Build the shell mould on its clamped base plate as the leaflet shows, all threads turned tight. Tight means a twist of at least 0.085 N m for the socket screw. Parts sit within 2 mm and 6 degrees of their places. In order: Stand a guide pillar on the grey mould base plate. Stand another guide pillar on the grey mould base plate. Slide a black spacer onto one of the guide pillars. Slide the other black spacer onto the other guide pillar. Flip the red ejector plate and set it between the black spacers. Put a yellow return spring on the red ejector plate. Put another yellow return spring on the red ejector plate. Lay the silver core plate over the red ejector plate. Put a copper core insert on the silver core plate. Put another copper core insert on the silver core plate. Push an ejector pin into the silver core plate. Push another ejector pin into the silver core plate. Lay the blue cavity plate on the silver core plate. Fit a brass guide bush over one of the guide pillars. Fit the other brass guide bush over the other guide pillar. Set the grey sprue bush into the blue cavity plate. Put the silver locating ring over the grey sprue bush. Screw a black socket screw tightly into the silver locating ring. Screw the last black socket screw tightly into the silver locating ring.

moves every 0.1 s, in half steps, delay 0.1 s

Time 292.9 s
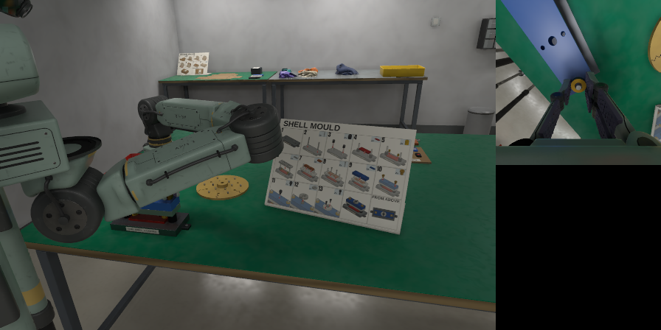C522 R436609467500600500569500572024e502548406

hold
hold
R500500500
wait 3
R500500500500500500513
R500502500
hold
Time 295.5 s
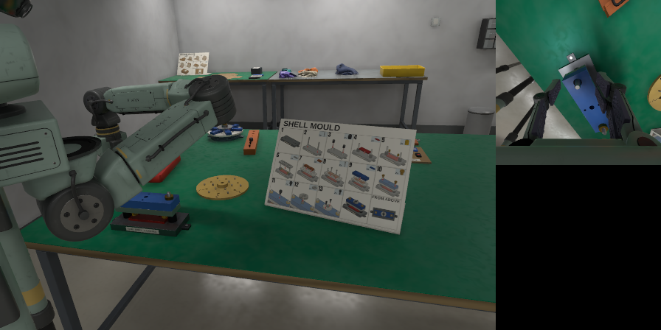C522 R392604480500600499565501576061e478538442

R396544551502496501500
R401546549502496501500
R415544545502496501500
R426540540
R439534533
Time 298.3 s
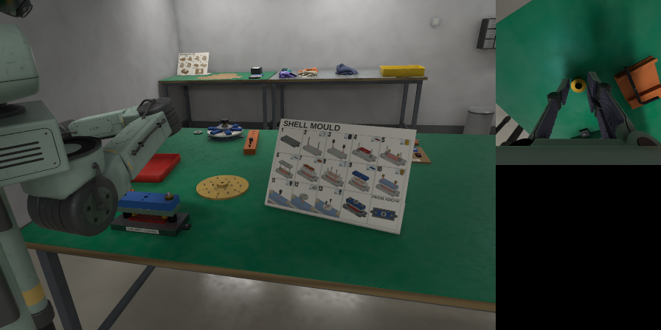C522 R354630499500600500562500579027e438553469

hold
hold
hold
R500484500
R503466499
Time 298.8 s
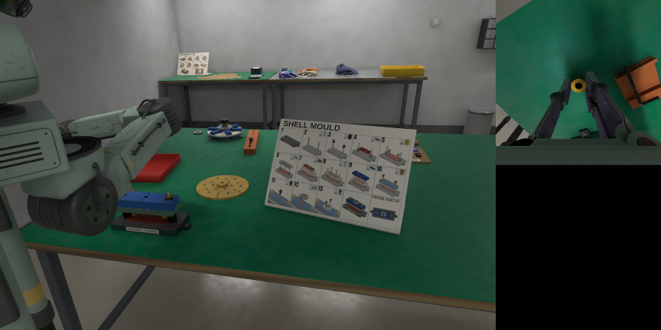C522 R354630499500600500562500579024e438553469

R515446492500502500500
R532430483500504500500
R556426471500506500500
R577428462498506499500e580464461
R587434456497506501500
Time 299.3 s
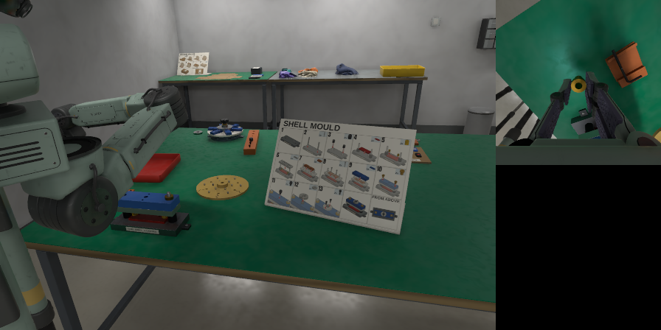C522 R361614496500600501564500577024e446544464

R591440453498508499500
R585448455498508499500e582500453
R579452458498506499500e575512457
R572460464498504499500e563502454
R562466470
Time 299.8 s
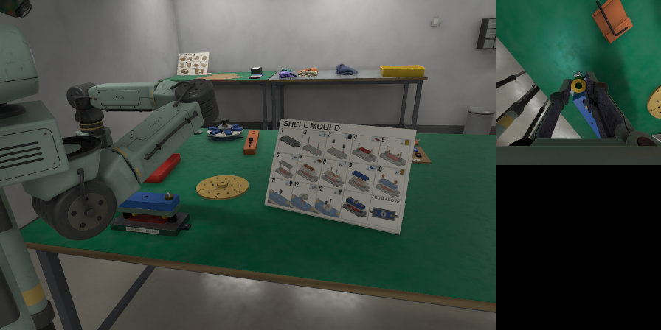C522 R384599484499600501568500573024e469541451

R549472476498502499500
R540478481
R529484484
R519488490
hold
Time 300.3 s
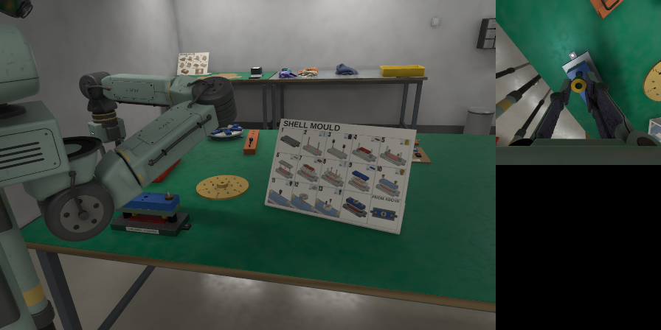C522 R397592477499600500570500572024e479539440

R503498499
hold
R500500500
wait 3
R500512500
R500526500
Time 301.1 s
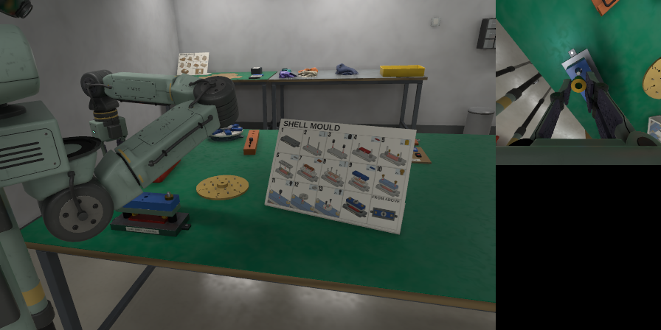C522 R398591476500600500570500572024e480539439

R499534502
R497534501
R500530500
R500522500
R500512500
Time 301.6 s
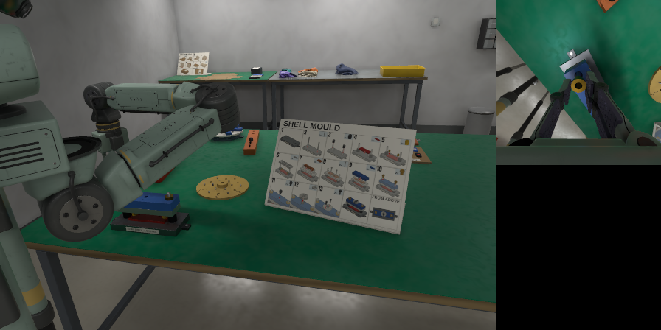C522 R398600476500600500570500572024e481542441

hold
hold
R500512500
R500524500
R500526500
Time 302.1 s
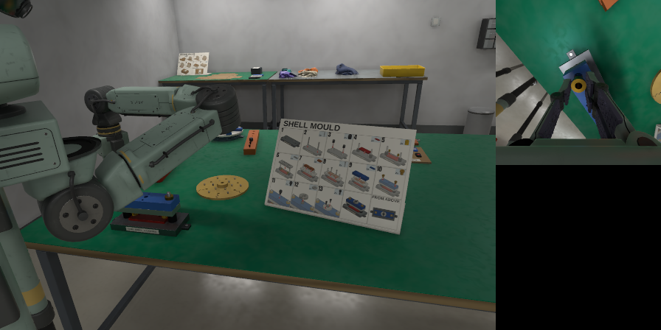C522 R398602476500600500570500572024e481543441

R500520500
R500510500
hold
R500500500
hold
R500502500
R500510500
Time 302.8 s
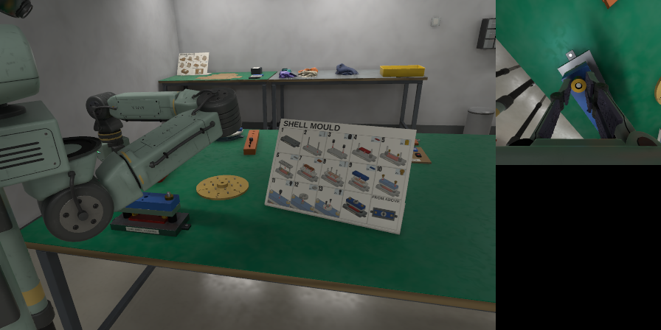C522 R398606476500600500570500572024e481545441

R500516500
R500518500
R501516498
hold
hold
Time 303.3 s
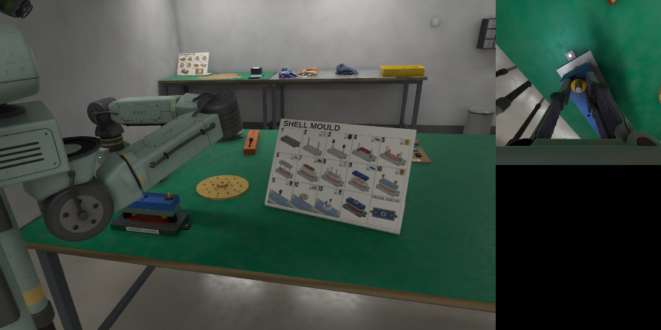C522 R398610476500600500570500572024e481546442

hold
R500502500500500500513
hold
hold
hold
hold
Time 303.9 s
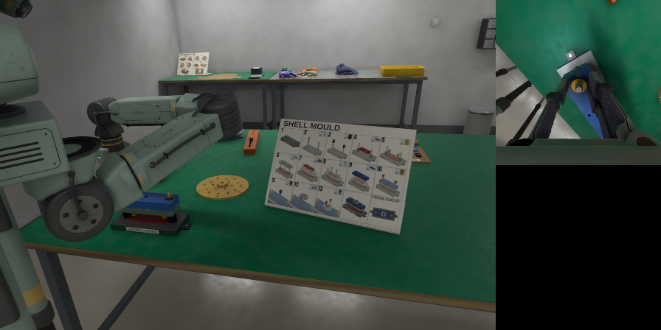C522 R398610476500600500570500572037e481546442

hold
hold
hold
R502492501
R502476501
R515460510
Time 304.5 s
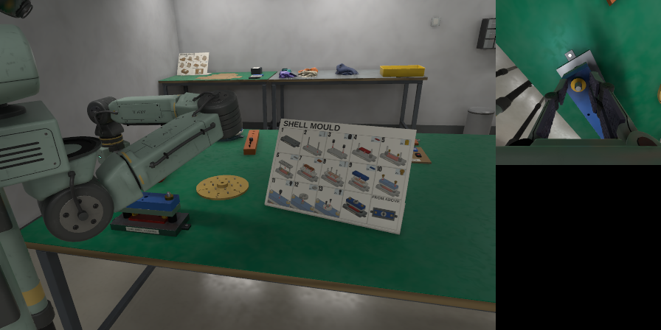C522 R398608476500600500570500572037e481546442

R540452523
R570464540498500499507
R595486555e538518463
R608504565500502500500
R612514567
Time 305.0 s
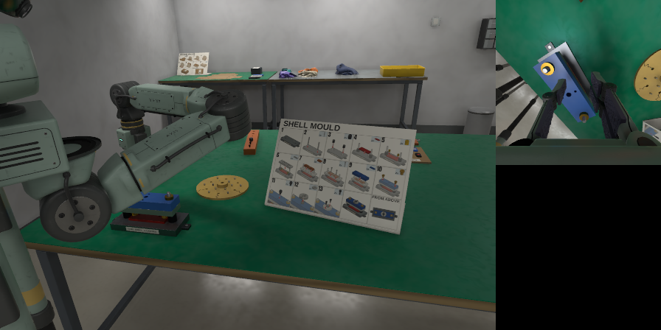C522 R415600487500600499570501572044e487545435

R611516564
R614518566
R612518567
R612518567501502498500
R614518568
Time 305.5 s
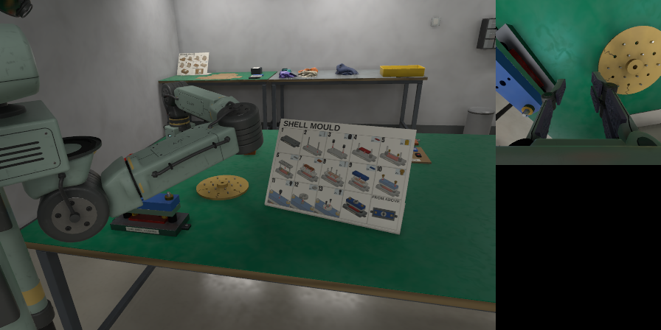C522 R446605504499600499570501571044e493551428

R610518566
R608518565
R614520568501502498500
R612520567
R606520566
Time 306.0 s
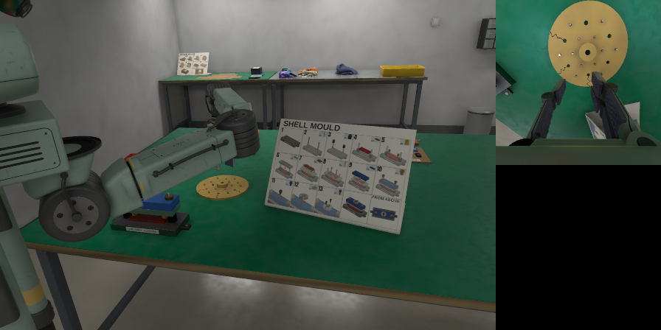C522 R477610522499600498571502570044e492556432

R595516560504500497500
R582514551
R564510541
R545506531
R524504519
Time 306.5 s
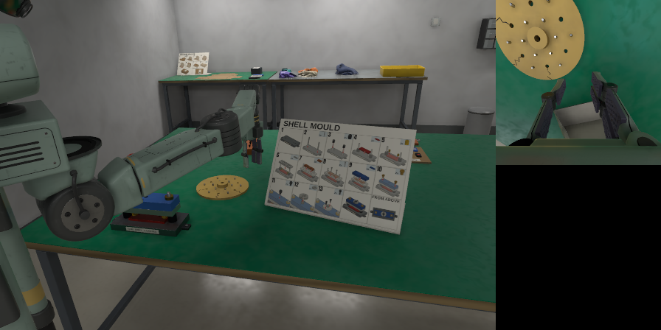C522 R499613534499600499572502570044e481559446

R509502509
hold
hold
hold
hold
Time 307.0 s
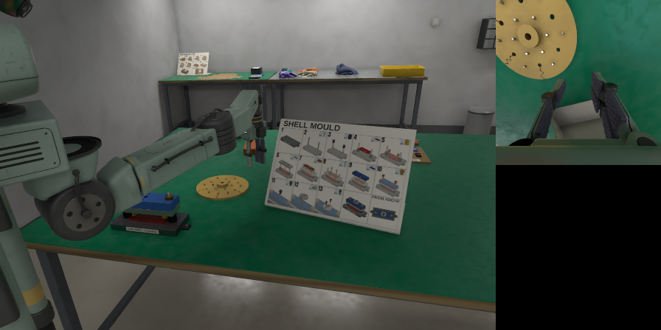C522 R501614536500600500571500570044e477560449

R499498502
hold
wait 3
B499502499
B496505497
B493508494
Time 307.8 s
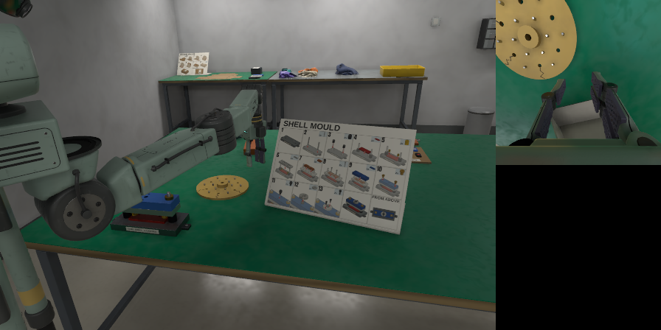C522 R501614536500600500572500570044e477560450

B490511492
B487515490
B484519488
B481521486
B479524484
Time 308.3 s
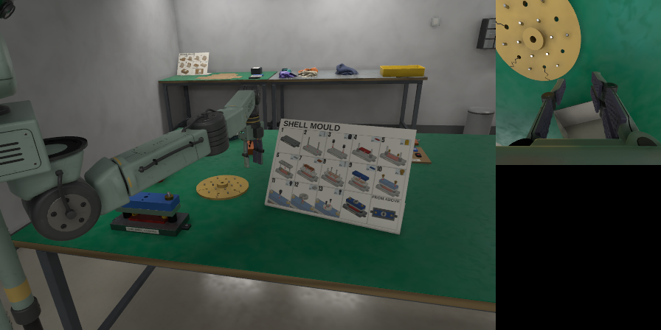C522 R498614534500600500574500567044e471560448

B477527481
B475530480
B473532479
B470535476
B468537474
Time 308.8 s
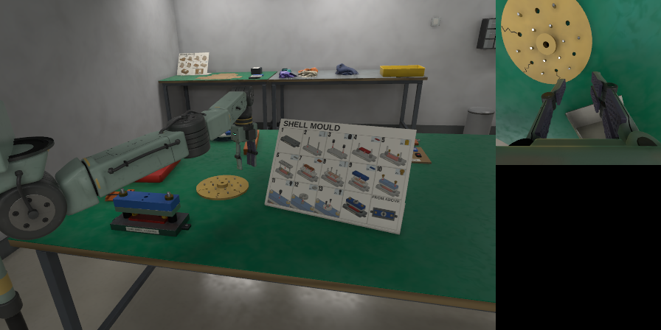C522 R492614530500600500578500562044e459560446

B467539474
B466541473
B465543471
B464543471
B462545470
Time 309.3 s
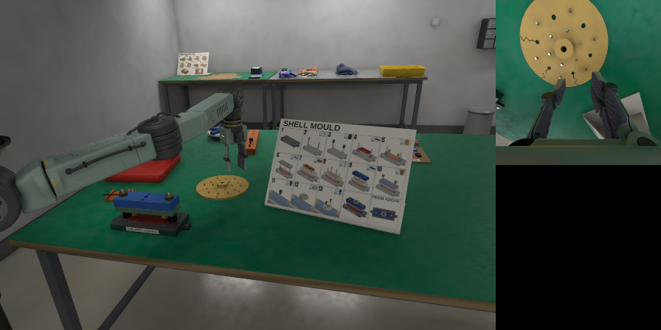C522 R482614524500600500584500554044e441560444

B462545470
B461546469
B462546469
R500500500 B462546469
B462545470
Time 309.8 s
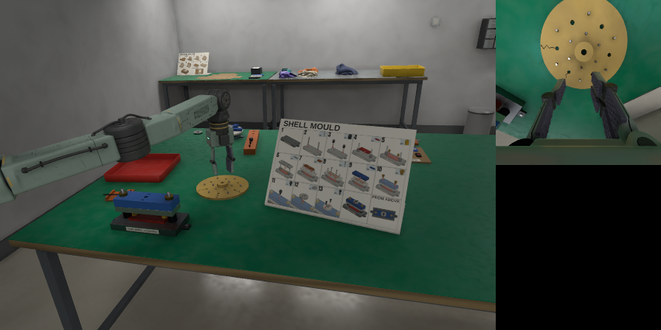C522 R471614519500600500590500544044e420560445

B462545470
B463545470
B464543471
B465542472
B466540473
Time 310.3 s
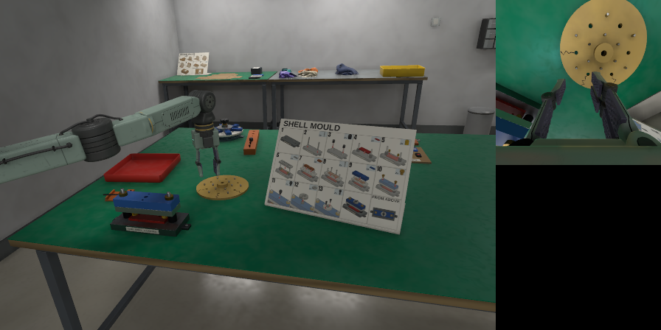C522 R459614516500600500594500533044e400560447

B467539473
B470536476
B471535477
B473532479
B475529480
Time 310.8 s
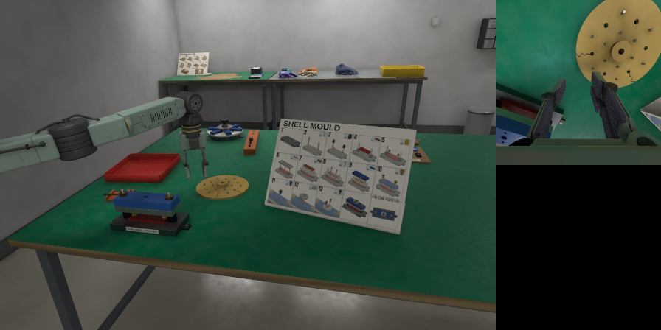C522 R449614514500600500597500524044e384560452

B477527481
B479524484
B482520486
B485518488
B488514490
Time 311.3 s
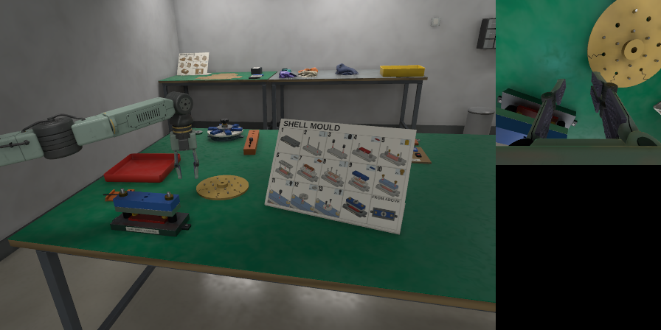C522 R441614513500600500599500517044e372560455

B490511492
B493507495
B496504497
B499502499
B500502500
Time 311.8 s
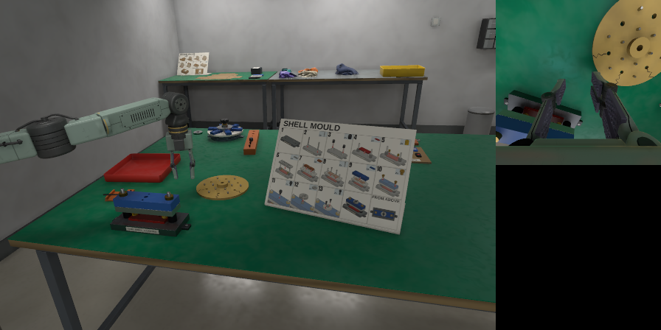C522 R439614513500600500599500515044e368560457

B501504500
B501507499
B501509498
B501511498
B501514498
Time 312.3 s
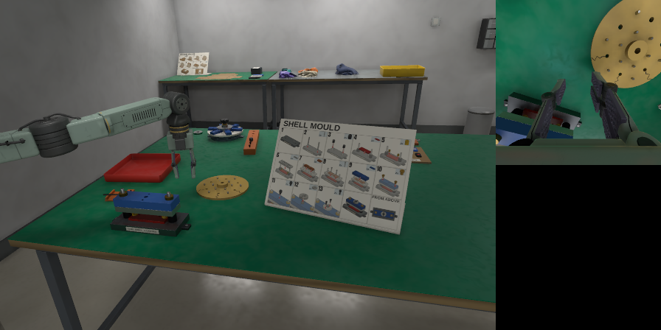C522 R439614515500600500599500514044e369560459

B501516498
B502518497
B502520497
B502523496
B502525496
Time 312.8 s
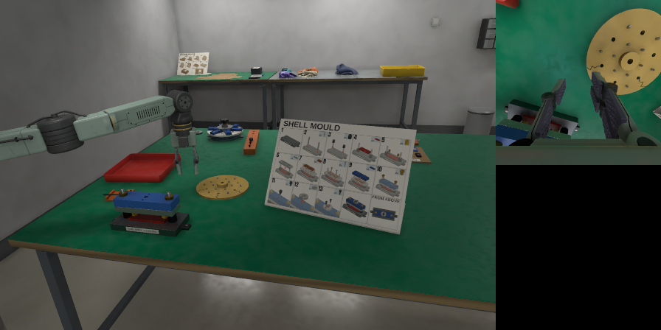C522 R441614522500600500599500513044e370560467

B503527496
B503528496
B503530495
B503532495
B503534495
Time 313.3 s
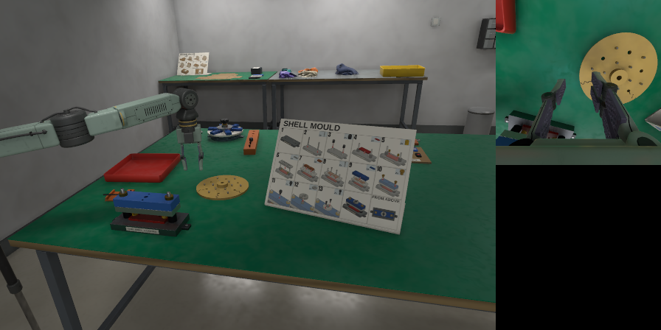C522 R444614533500600500599500512044e372560479

B504535494
B504536494
B504538494
B504540494
B504540494
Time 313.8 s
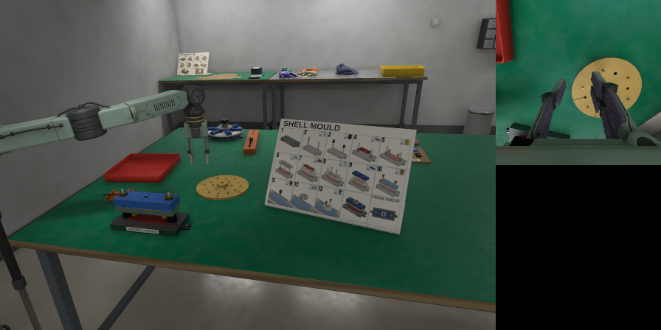C522 R448614548500600500600500510044e375560496

B504542493
B504542493
B505543493
B505543493
B504544493
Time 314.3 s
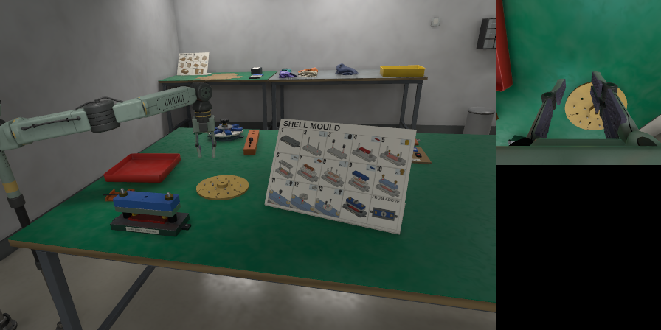C522 R454614565500600500600500507044e379560515

B504546493
B505546493
B505547493
B505546493
B505545493
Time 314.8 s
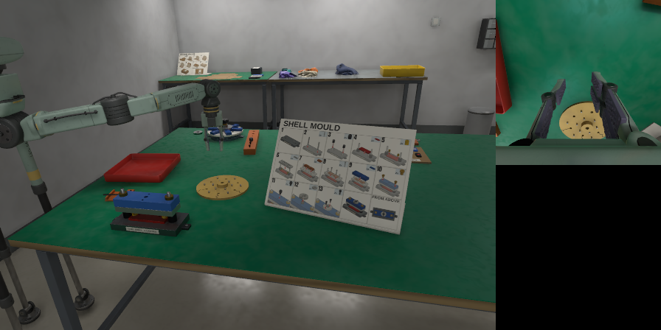C522 R460614584500600500600500504044e384560535

B505545492
B504545493
B504544493
B505545493
B505545493
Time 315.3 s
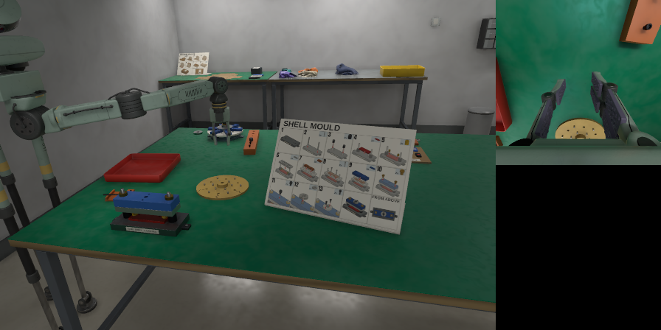C522 R467614602500600500600500502044e389560555

B504543493
B504542493
B504541493
B504541494
B504539494
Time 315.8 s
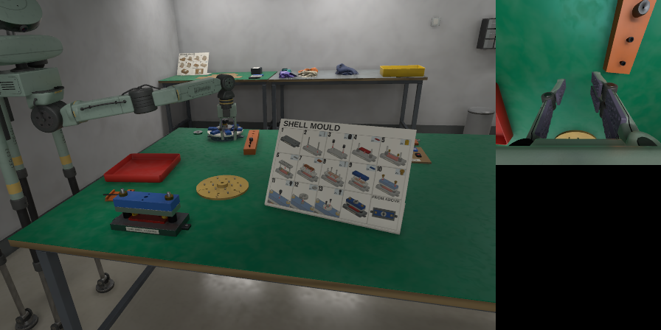C522 R474613619500600500600500499044e395560575

B504538494
B504536494
B504535495
B503534495
B503531495
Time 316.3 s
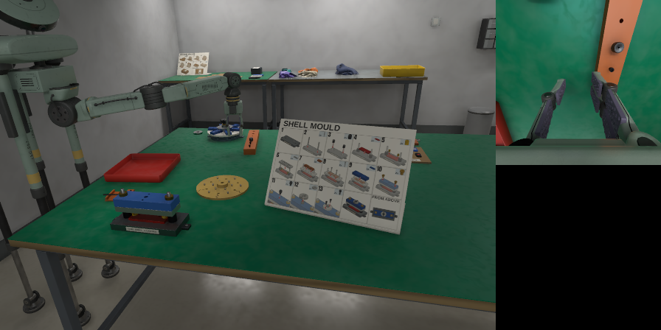C522 R480614634500600500600500497044e401560591

B503530495
B503528496
B502525496
B502523496
B502522496
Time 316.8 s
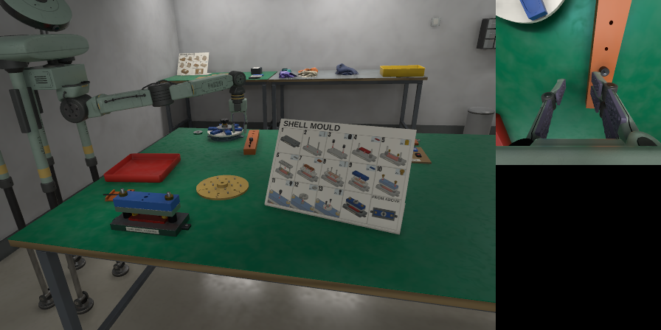C522 R485614645500600500600500495044e405560604

B502520497
B502518497
B502515498
B501512498
B501510499
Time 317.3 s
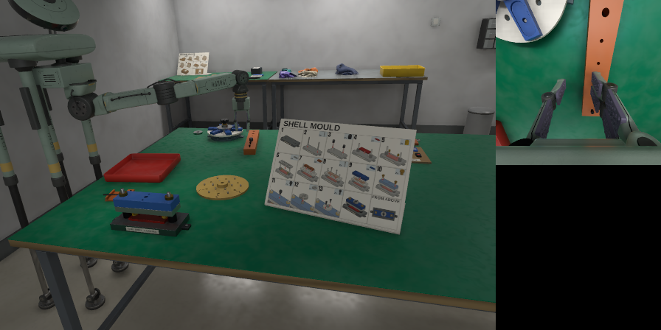C522 R489614652500600500600500494044e408560612

B501508499
B501506499
hold
hold
hold
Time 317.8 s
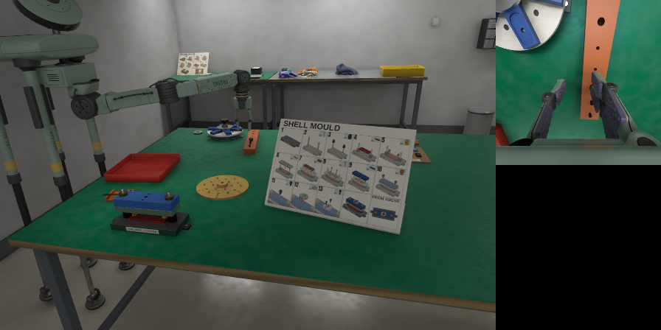C522 R490614655500600500600500493044e409560615

hold
hold
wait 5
R491496516
R481490535
R470480561500496500500
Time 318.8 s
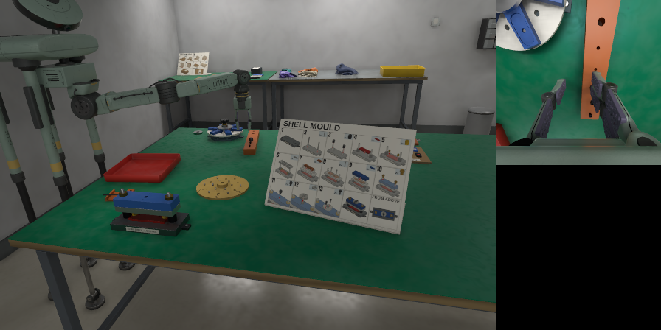C522 R489613656500600500600500493044e409560615

R460474579500494500500
R449472600500494500500
R442474612500494500500
R442480616500492500500
R446490609500492500500
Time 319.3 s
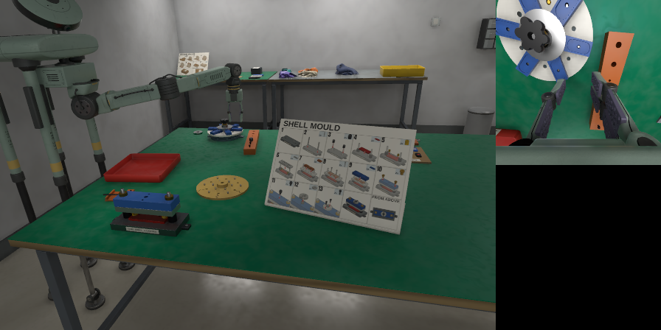C522 R478607679500600500600500498044e408556622

R452498594
R461500577500498500500
R471500559
R479500539
R491500518
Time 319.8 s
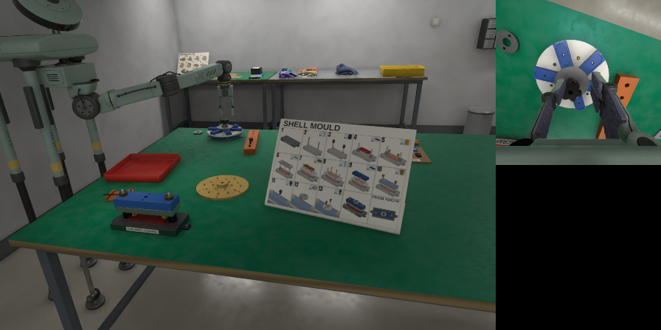C522 R466605703500600499600500502044e406555637

hold
R500500500
hold
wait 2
R501502498
hold
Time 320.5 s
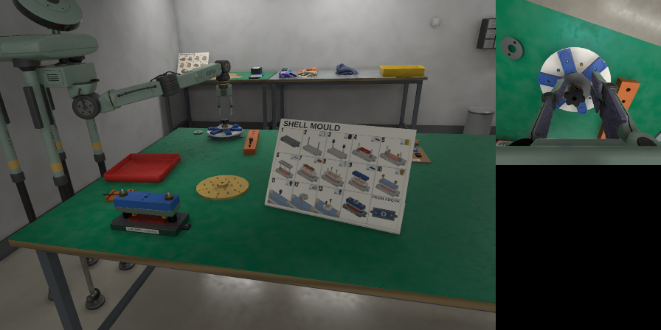C522 R464605706500600500600500502044e405555638

R501500498
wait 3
B501502496
B503507485
B505515469
B508522454
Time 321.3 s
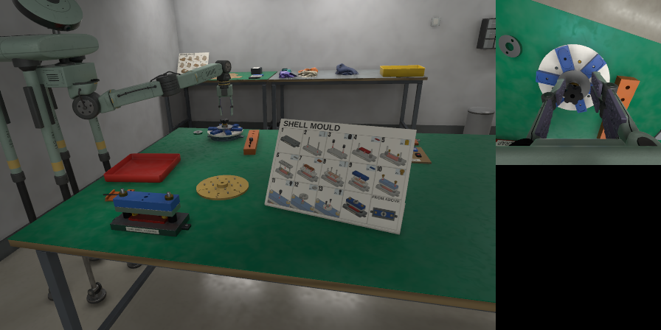C522 R467605703501600500600499500044e406555636

B511527444
B513530438
B513531434
B513530435
B511527444
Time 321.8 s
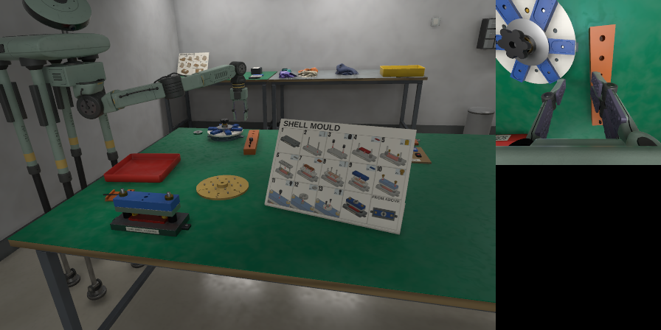C522 R488606670500600500598500479044e415555618

B509522454
B506515468
B503507484
hold
hold
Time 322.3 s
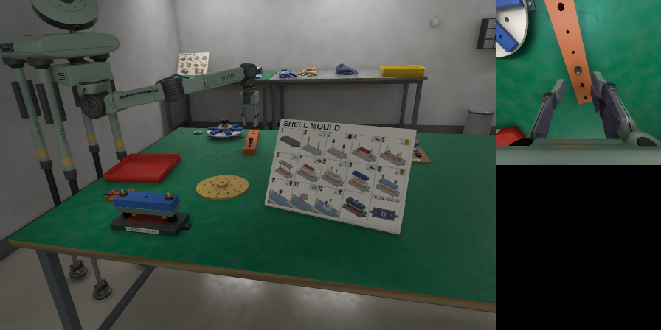C522 R499606645500600500593500464044e418555605

hold
hold
hold
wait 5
R500504500500500500491
R500518500
